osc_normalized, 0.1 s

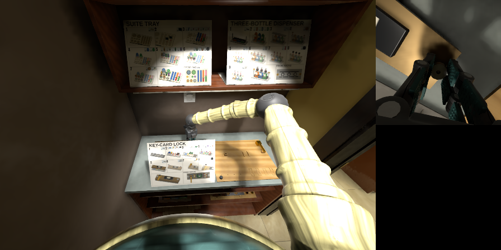R 824 -62 65, 0 0 -100, 36 -93 0, 23. Base. Camera 135 -5 844, 76 -3 -65, -5 -100 0

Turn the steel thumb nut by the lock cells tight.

[-0.001, 0.000, 0.003, -0.003, 0.000, -0.315, 1.00, 0.000, 0.000, 0.000]
